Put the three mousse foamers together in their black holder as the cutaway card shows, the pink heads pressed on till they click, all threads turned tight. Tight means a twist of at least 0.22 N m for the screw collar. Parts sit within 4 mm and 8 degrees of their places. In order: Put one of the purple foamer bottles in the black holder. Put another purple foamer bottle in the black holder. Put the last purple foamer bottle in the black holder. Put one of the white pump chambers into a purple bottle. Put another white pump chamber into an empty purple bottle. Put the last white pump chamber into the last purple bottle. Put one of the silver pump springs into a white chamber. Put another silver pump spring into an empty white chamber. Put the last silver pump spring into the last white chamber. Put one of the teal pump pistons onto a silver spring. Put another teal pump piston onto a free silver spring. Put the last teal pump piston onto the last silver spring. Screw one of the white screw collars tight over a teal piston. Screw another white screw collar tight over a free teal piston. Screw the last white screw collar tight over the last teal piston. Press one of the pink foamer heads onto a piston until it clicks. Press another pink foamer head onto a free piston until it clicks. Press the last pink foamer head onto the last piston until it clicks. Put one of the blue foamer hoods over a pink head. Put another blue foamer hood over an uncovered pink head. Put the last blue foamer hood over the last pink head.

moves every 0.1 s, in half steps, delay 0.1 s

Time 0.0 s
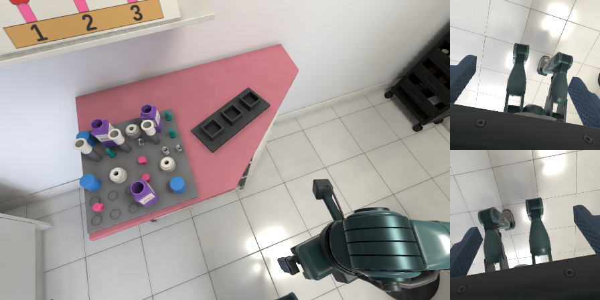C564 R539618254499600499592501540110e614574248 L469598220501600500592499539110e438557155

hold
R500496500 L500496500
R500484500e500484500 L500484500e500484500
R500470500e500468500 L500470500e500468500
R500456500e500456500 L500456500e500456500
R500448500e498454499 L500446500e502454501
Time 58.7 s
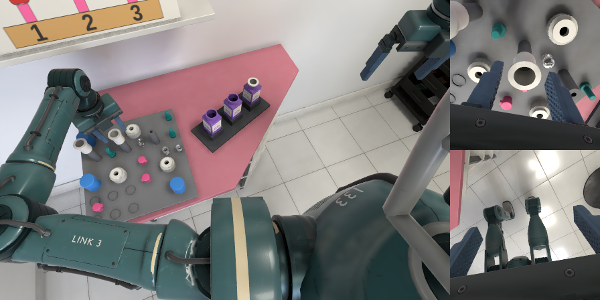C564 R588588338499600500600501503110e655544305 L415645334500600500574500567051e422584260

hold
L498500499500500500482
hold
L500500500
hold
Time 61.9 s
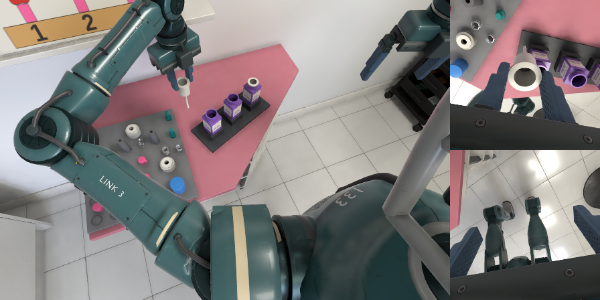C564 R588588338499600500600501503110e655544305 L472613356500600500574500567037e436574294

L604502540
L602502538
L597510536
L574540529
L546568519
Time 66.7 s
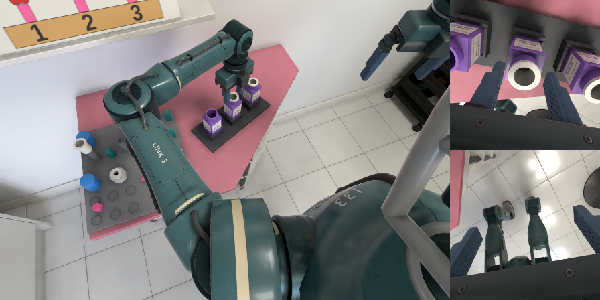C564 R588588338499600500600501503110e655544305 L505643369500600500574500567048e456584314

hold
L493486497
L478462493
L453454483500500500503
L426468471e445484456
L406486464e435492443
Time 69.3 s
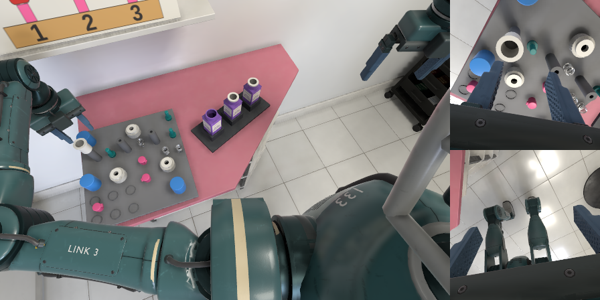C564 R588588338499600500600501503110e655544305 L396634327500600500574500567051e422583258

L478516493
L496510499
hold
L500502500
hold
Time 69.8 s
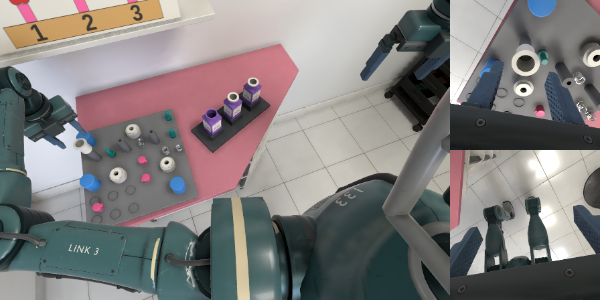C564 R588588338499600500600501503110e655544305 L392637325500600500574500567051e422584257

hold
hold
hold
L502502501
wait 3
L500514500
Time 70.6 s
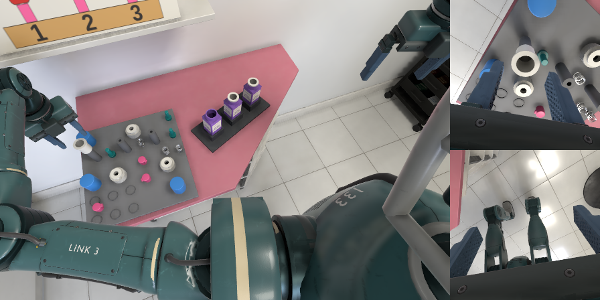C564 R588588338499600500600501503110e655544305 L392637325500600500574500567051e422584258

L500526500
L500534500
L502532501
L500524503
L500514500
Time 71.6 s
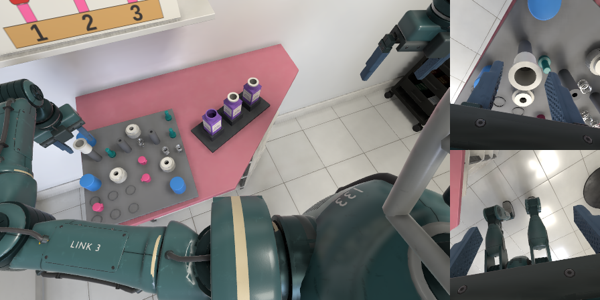C564 R588588338499600500600501503110e655544305 L392645325500600500574500567051e422585258

hold
hold
hold
hold
L500500500500500500493
L500500500500500500504
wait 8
L500474500
L500446500
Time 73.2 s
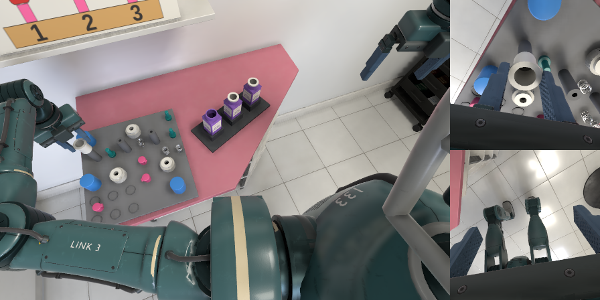C564 R588588338499600500600501503110e655544305 L392645325500600500574500567037e422585258

L500418500
L503404500
L519398505
L541408512
L572436522
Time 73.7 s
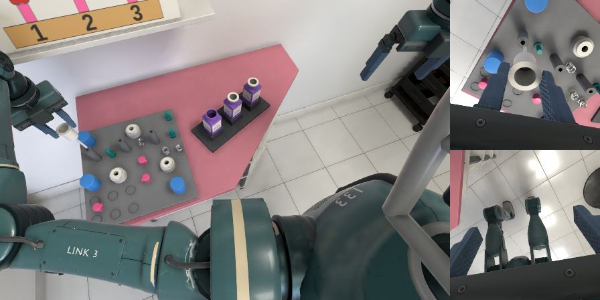C564 R588588338499600500600501503110e655544305 L394623326500600500574500567037e422583258

L594466526
L607484529
L607490529500500497500
L609492531
L609494531e508492532
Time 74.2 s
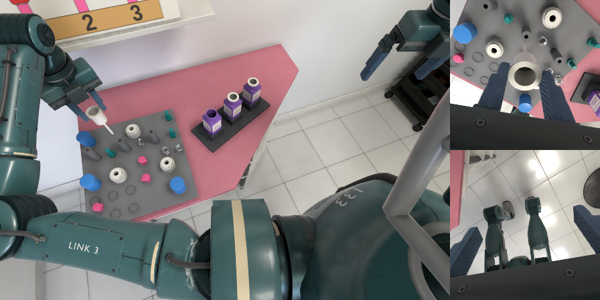C564 R588588338499600500600501503110e655544305 L419615333499600500574500567037e422582262

L607492529e508490537
L609492531e511492544
L610492529e514496552
L607492529e518494555
L609492531e523492562
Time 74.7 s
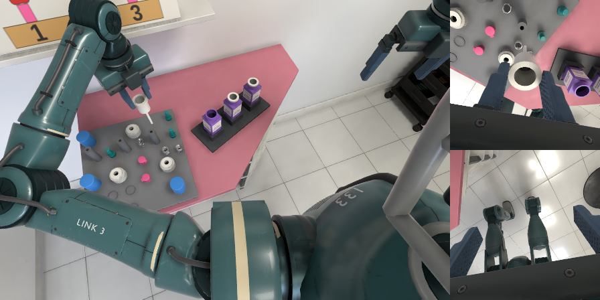C564 R588588338499600500600501503110e655544305 L447613341500600500574500567037e425580272

L607492529e529486567
L609490531
L607492529
L607500529
L600514526
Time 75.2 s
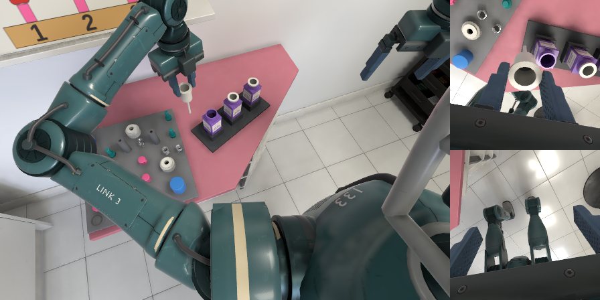C564 R588588338499600500600501503110e655544305 L475611349500600500574500567037e432577289

L569548519
L537582512
L512594504
L502580501e493524492
L498550499
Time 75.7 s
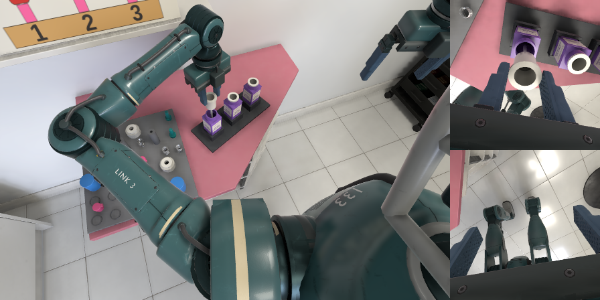C564 R588588338499600500600501503110e655544305 L488627353501600500574499567037e439582299

L498524499
hold
L500502500
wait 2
L500502500
L502506501
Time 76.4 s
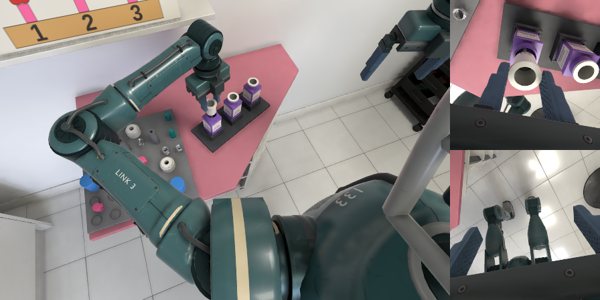C564 R588588338499600500600501503110e655544305 L488632352501600501574499567037e438584298

L502510501
L502510501
L500510500
L500510500
L500512500
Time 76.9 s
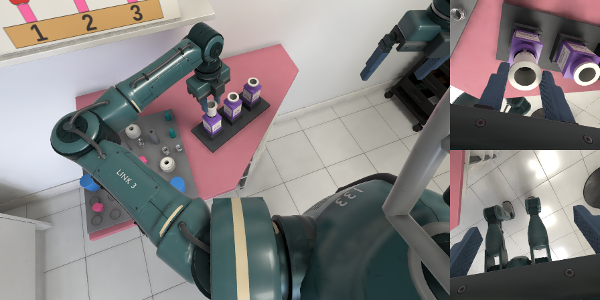C564 R588588338499600500600501503110e655544305 L488634353501600501574499567037e438585298

L500512500
L500512500
L499510502
L500510500
L500512500
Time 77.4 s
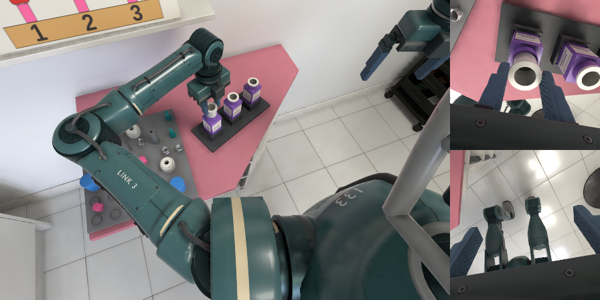C564 R588588338499600500600501503110e655544305 L488637353501600501574499567037e438586298

L500512500
L500510500
L500510500
L500512500
L500512500
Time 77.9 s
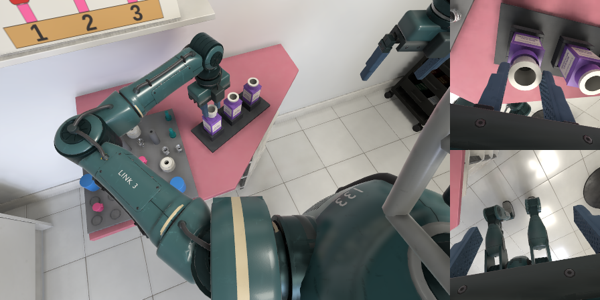C564 R588588338499600500600501503110e655544305 L488640353501600501574499567037e438587298

L498510499
L498510499
L500510500
L502508501
L502504501
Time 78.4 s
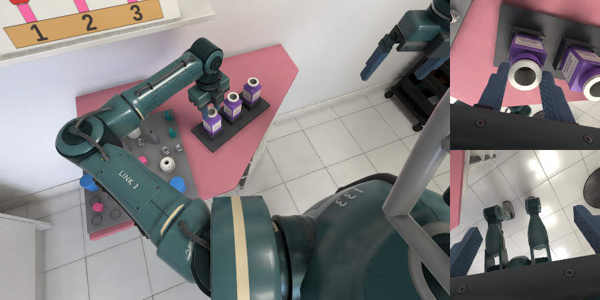C564 R588588338499600500600501503110e655544305 L488643353501600500574499567037e438588297

hold
hold
L500500500500500500511
hold
hold
hold
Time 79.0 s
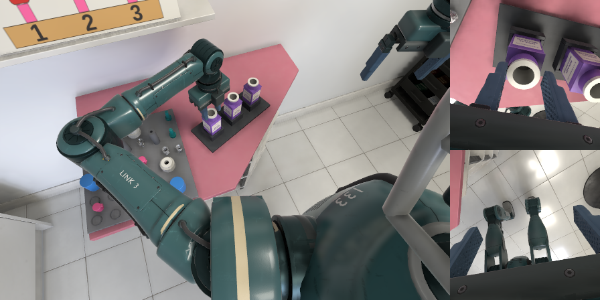C564 R588588338499600500600501503110e655544305 L488643353501600500574499567046e438588298

L495486496
L488460493
L468456479500500500486
L442482461
L425510450
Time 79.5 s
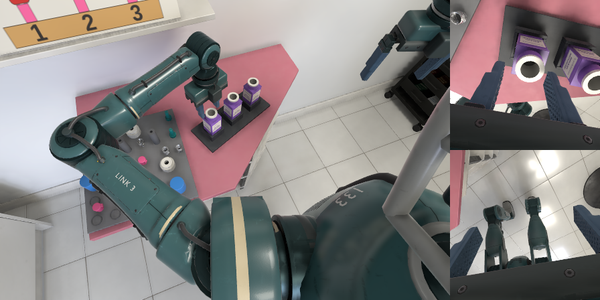C564 R588588338499600500600501503110e655544305 L485637351500600501574499567048e436586295

L420530449
L423542449
L426550451
L442556461
L460560473
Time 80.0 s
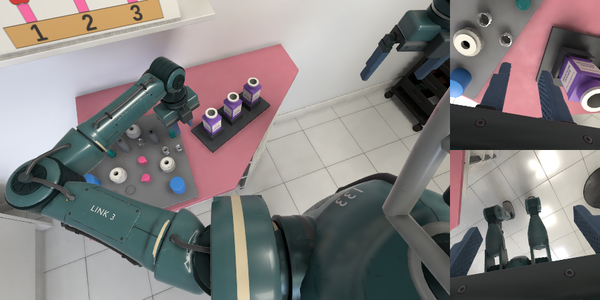C564 R588588338499600500600501503110e655544305 L465645338500600501574499567034e426588275

L480548487
L491530495
L497512500
L500504500
hold
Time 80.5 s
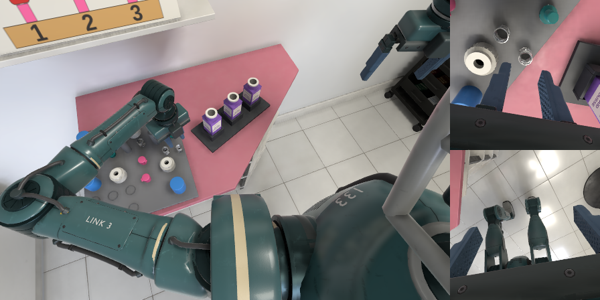C564 R588588338499600500600501503110e655544305 L460655334500600500574500567034e424589270

hold
hold
L499522502
L498544503e503502510
L499558502
L500552503
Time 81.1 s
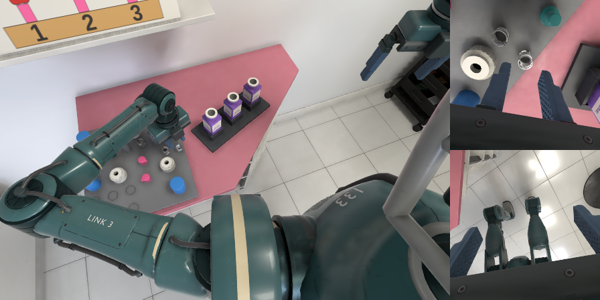C564 R588588338499600500600501503110e655544305 L460661334500600500574500567034e425590271

L500538500
L500520500
hold
hold
hold
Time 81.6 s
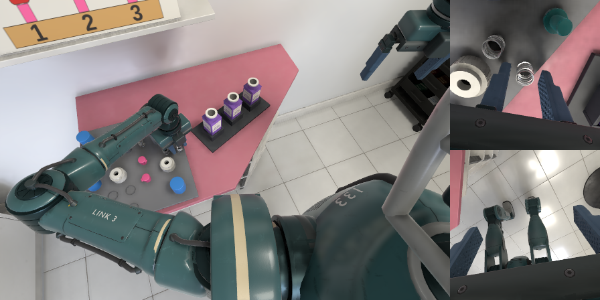C564 R588588338499600500600501503110e655544305 L460668334500600500574500567034e425591272

L499500502500500500483
hold
hold
hold
L500500500500500500495
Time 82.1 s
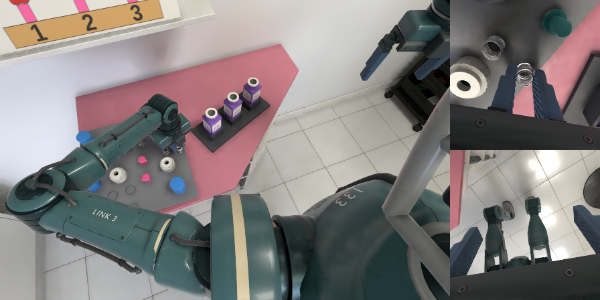C564 R588588338499600500600501503110e655544305 L459668334500600500574500567020e425591272

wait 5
L502476501
L505452504
L516428512
L528416520
L542412531
